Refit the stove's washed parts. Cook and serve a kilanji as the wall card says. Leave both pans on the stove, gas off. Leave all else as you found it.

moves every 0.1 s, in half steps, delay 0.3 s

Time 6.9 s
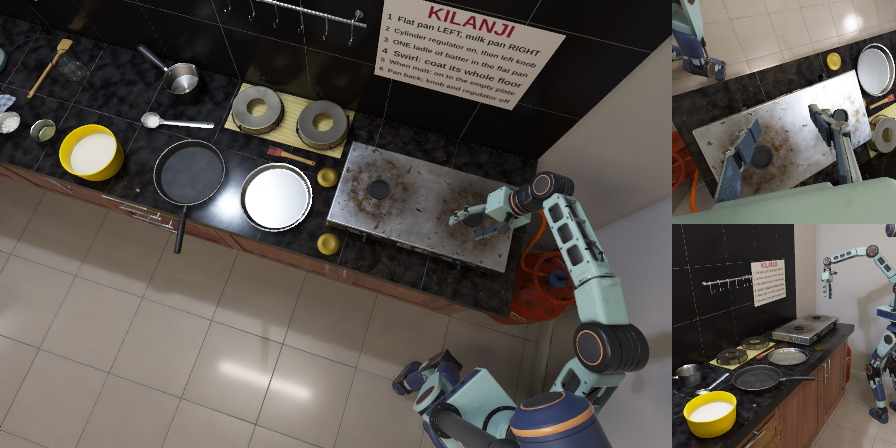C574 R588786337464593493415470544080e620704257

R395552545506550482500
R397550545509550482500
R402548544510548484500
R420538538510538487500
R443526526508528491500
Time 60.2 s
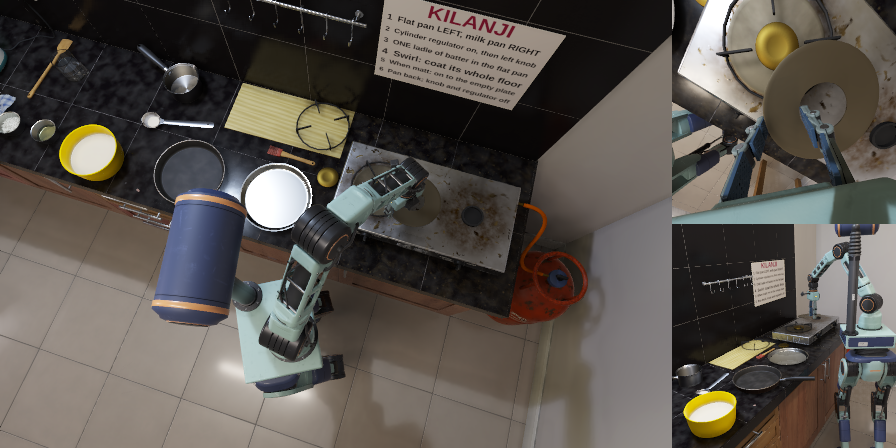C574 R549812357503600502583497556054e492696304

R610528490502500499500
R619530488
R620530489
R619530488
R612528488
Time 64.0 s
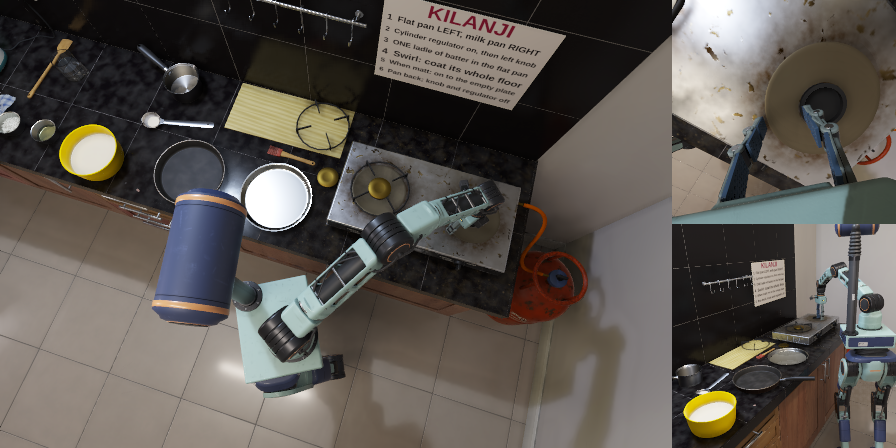C574 R603827349503600502582497557062e527725310

R390480552496466495500
R381490556495464494500
R381492556495464494500
R384496557496464495500
R385498555496464495500
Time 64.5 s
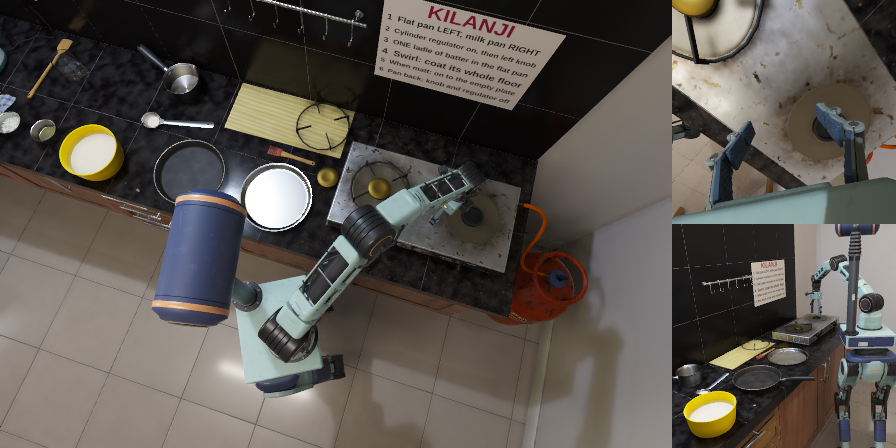C574 R582817360506600501568496573102e510710312

R382498555496464495500
R381498556496466495500
R384500557498466494500
R384502557496464495500
R384500557496464495500
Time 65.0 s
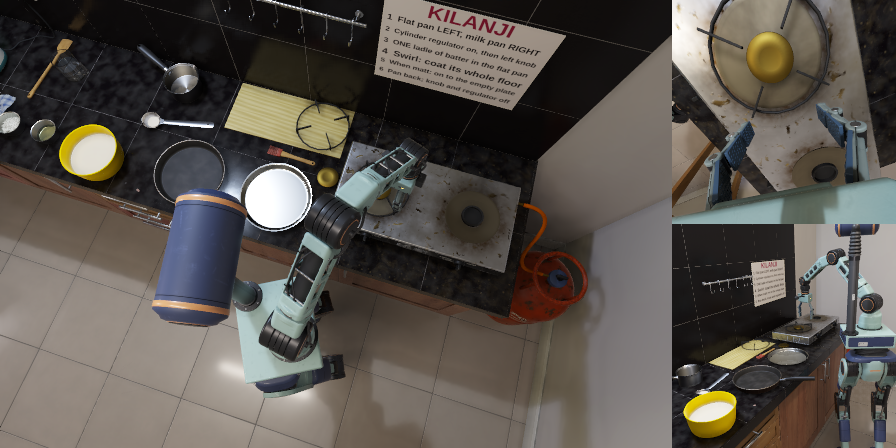C574 R549816375512599500539495592102e492703314

R382500555496464495500
R385500555498466494500
R384502557498466494500
R384516557498464494500
R394536551497468497500
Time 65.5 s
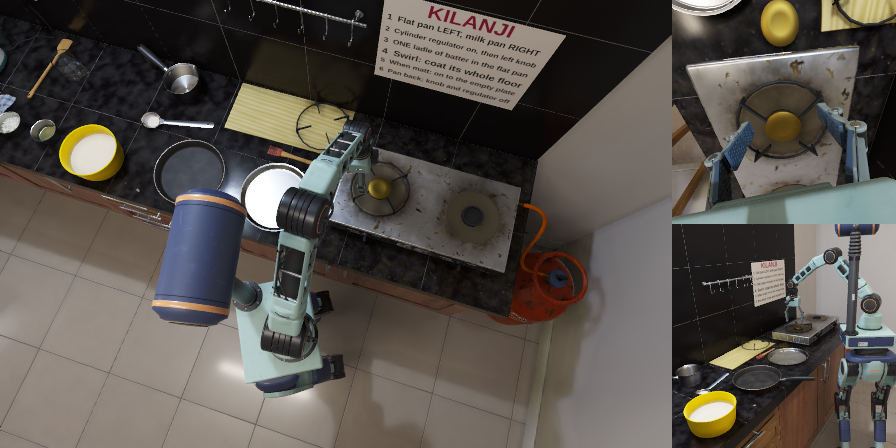C574 R518816391517599501506497600102e478703318

R425570538499476498500
R455598524499486498500
R479596509500494500500
R494572502
R502538499
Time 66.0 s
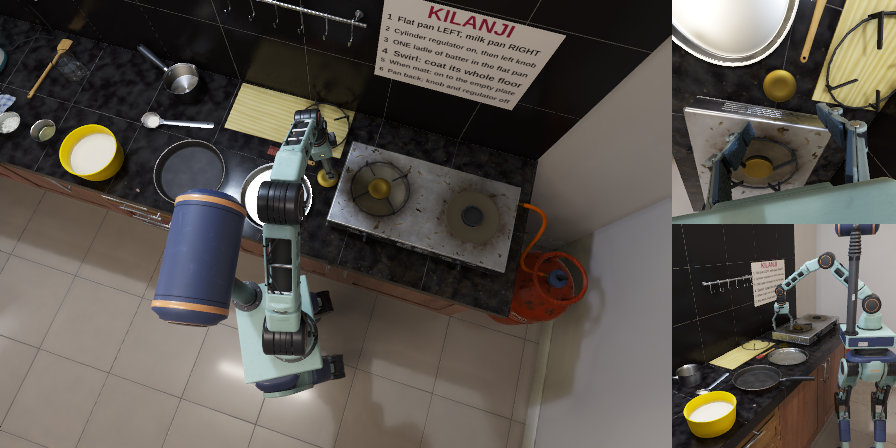C574 R492827404520598504479500598102e468713329

hold
hold
hold
R502518493
R504536486
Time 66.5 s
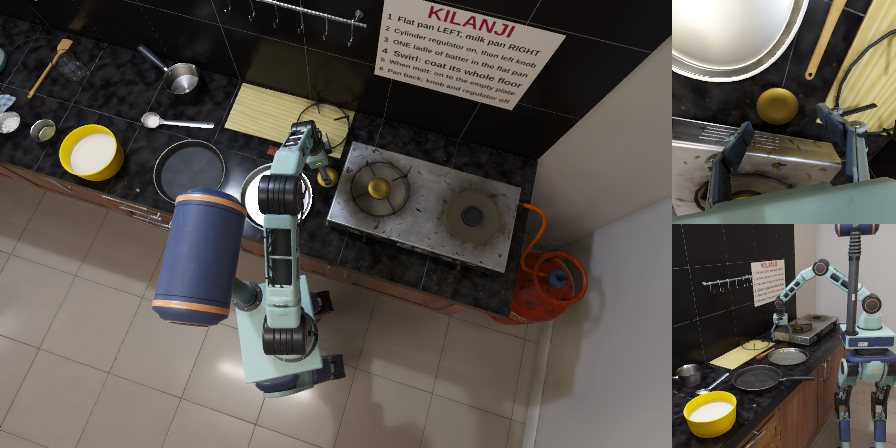C574 R490840405520598504477500597102e468717332

R503540487
R502534493
R500532497
R500530500
R500518500
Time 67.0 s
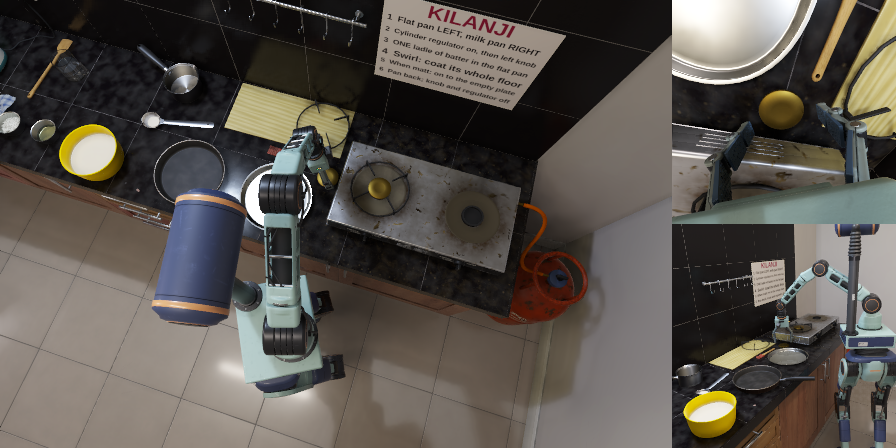C574 R490847403520598505477500597102e468720334

R500506500
hold
R500500500500500500468
hold
hold
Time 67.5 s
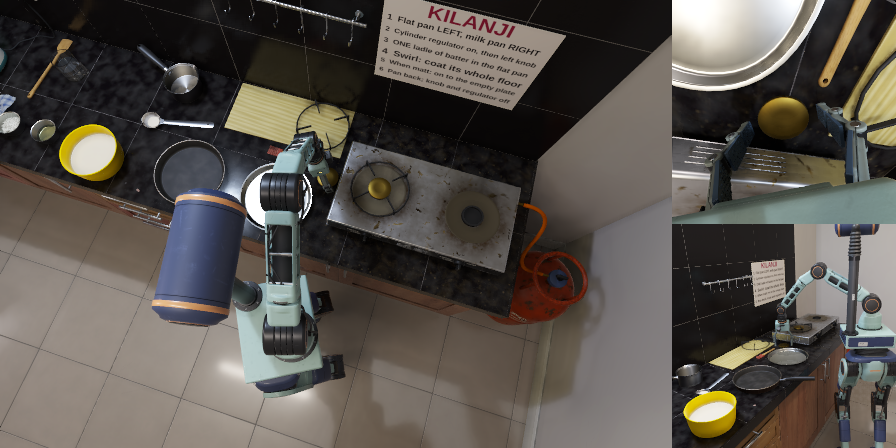C574 R491852402520598505477500597102e468722336

hold
hold
hold
hold
hold
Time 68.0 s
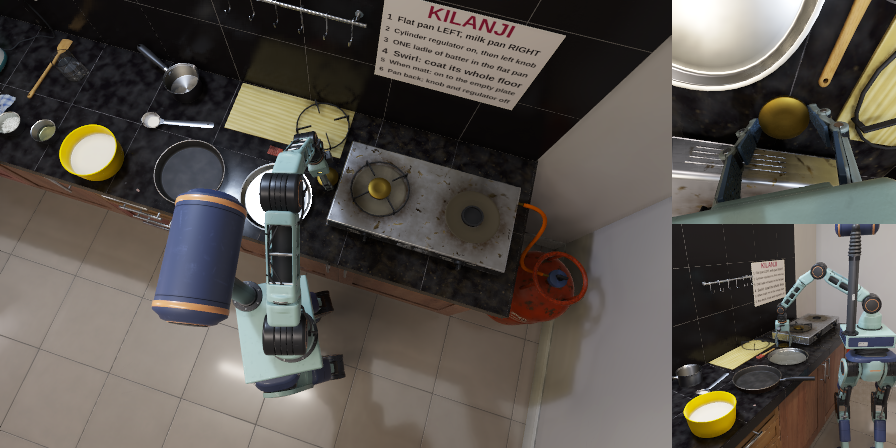C574 R491852402520598505477500597078e468722336

R500470500500500500490
R500436500
R500402500
R503384497
R513378494500498500500
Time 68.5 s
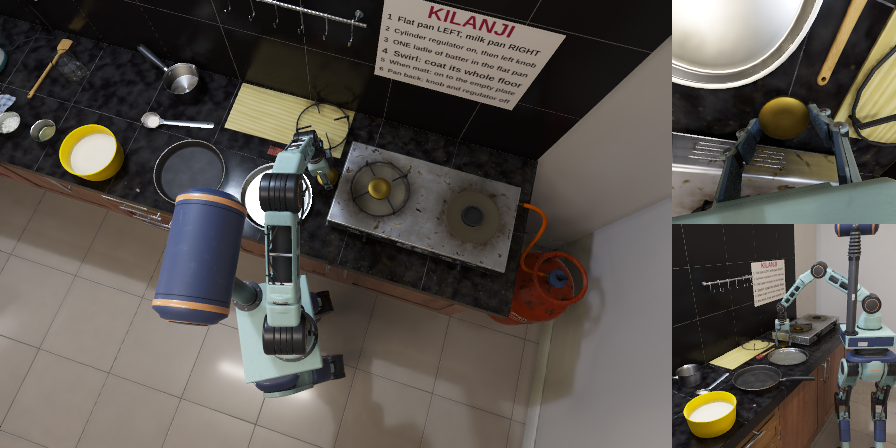C574 R491845403520598505477500597078e468718333

R532386489
R569420477498494501500
R601458466497492503500
R616486459498490504500
R621496458500490503500
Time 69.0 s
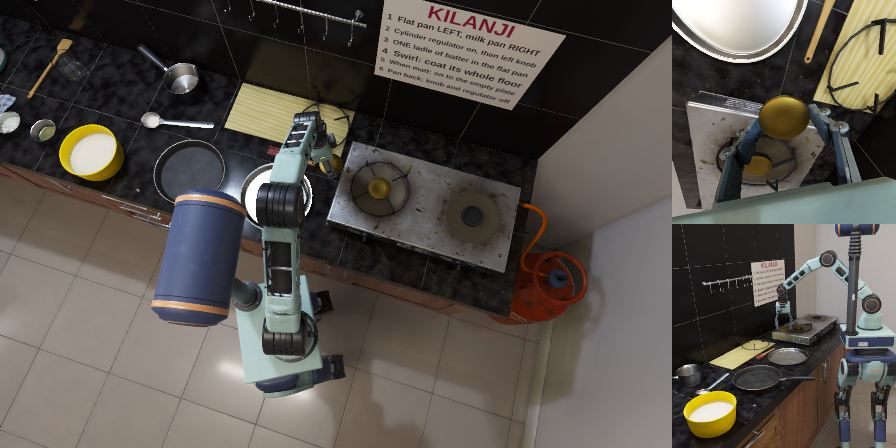C574 R498816400520598506475500597078e472704320

R619498459498490501500
R619500459498490501500
R619500459498490501500
R621500458498492501500
R621500458498492501500
